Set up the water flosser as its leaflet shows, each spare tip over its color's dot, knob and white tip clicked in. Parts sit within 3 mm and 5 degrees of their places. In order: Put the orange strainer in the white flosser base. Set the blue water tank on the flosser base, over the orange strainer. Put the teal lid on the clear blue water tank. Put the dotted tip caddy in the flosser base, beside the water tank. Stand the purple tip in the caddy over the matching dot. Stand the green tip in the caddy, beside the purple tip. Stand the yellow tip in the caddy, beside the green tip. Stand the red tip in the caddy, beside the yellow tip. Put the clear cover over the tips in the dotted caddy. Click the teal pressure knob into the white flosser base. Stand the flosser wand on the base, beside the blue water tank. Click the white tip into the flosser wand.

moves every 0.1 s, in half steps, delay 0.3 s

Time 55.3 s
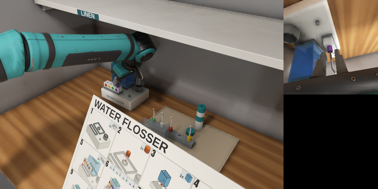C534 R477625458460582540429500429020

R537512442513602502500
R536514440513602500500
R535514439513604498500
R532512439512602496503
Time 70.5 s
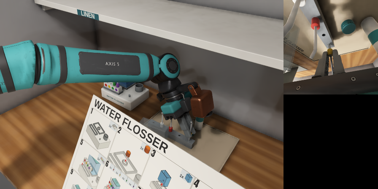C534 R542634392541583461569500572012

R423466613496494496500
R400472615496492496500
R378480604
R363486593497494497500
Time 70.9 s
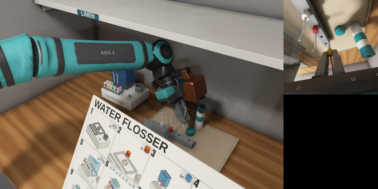C534 R537627402542582460569500572012

R354490583500496500500
R350492578501496501500
R349492577504496505500
R350496580505496506500
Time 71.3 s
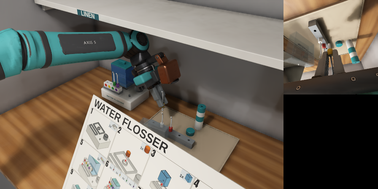C534 R518624419545580460566500575012

R353502587505496506500
R359504591506498508500
R370506593505500509500
R382504593504504507500
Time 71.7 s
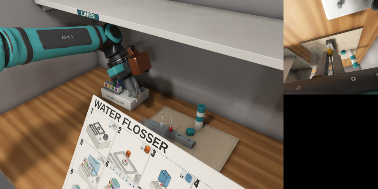C534 R495623432545581462564500577012

R401502587
R422496581503506503500
R454492576501508502500
R483490572499508498500
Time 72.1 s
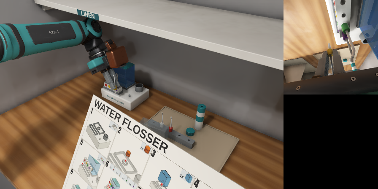C534 R475624447543583464565500576012

R508492557
R521496541499506499500
R519496521499504499500
hold
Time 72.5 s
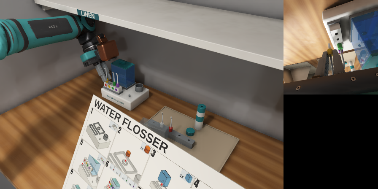C534 R467623459541583463567500574012

hold
hold
hold
hold
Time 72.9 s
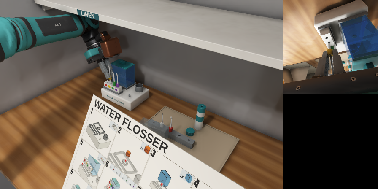C534 R470623463541582461569500573012

hold
R503498494
hold
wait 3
R500500500501500501500
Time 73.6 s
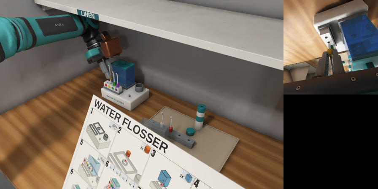C534 R470623463541582461569500573012

R500502500500500503500
R500506500
R500510497
R500514497
R500518497
R500522497
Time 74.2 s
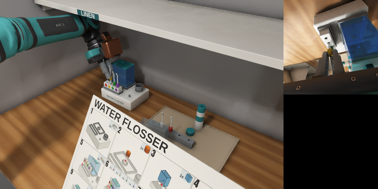C534 R471624463540583461569501573012

R499522499
hold
R499506499
hold
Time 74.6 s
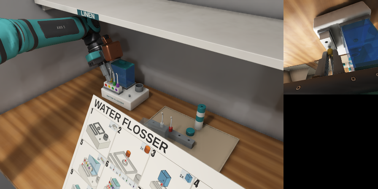C534 R471627463540583461569501573012

hold
R500498497
hold
R500498497500500500508
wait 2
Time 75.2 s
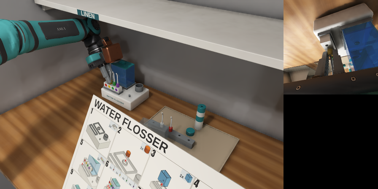C534 R470628463540583461569501573012

hold
R500492497
R500484497
R492480500500498500500
R477482508500494500500
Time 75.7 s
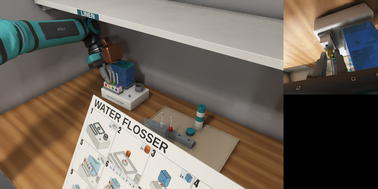C534 R470628463540583461569501573020

R464490509500490500500
R455496504499488499500
R458500489497490497500
R465496472
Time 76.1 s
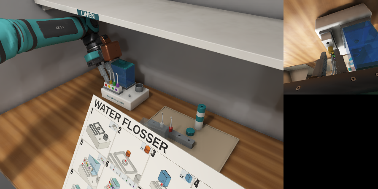C534 R469626464541583461568501574020

R480494454496496495509
R494490443496498495500
R509488433495500494500
R525486423494500492500
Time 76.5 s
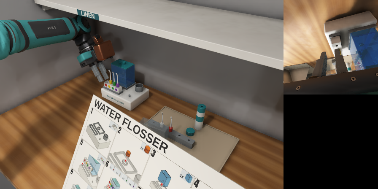C534 R463626462544582462564501577022

R549484411492500491500
R574482398491498486500
R599482391490498485500
R618484391490496485500
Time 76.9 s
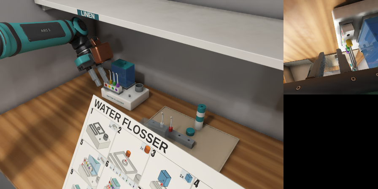C534 R464625452547579460563501577029

R631490394489496486500
R637494400489494486500
R641502401489492486500
R641508405490490485500
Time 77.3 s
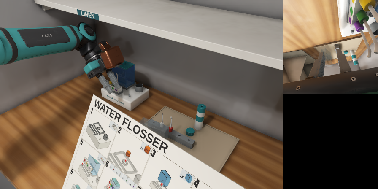C534 R479622436553573457562501578029

R642516406492488486500
R641522405492490486500
R630524411493492487500
R615526419494498487500
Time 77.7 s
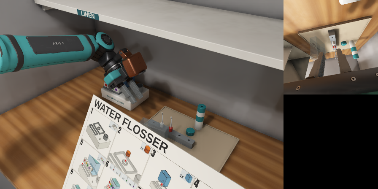C534 R501623420560567455559501581029

R591524438
R564522456495502493500
R540518473
hold
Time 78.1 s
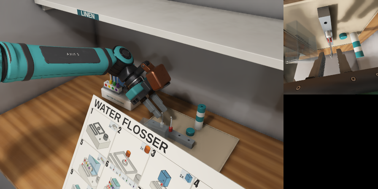C534 R522627407565562455557500582029

R507504493
hold
hold
hold
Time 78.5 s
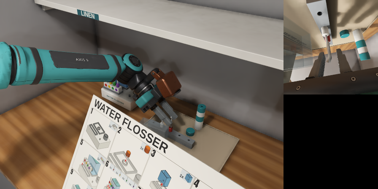C534 R528630402566560454557500582029

hold
hold
R497498500
R496498501
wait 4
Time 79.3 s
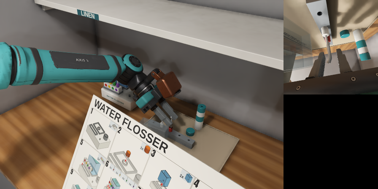C534 R528630402566559454557500582029

R499510498499500498500
R499524498500502497500
R499536498
R500540500
R498534501
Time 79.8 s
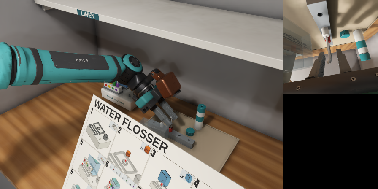C534 R528631402566559454557500582029

R497526500
hold
R499504498500500500481
hold
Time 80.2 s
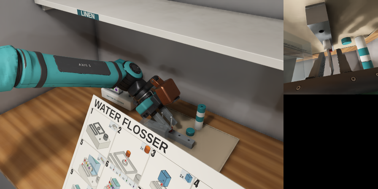C534 R528637403566559453558500582029

R499498498
hold
R497496500
R497488500500500500497
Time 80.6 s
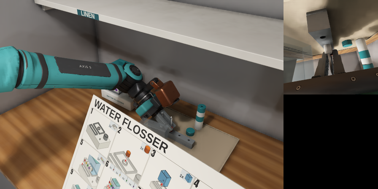C534 R528639402566559453558500582012

R497478500
R499464498
R499454498
R498442501499498498500
R496432508499494498500
R486422529498488497500
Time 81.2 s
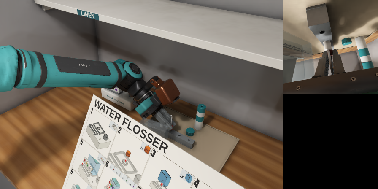C534 R528636402566559453558500582012

R473422553498484497500
R454434574498482497500
R435450587499484498500
R412468590500488500500
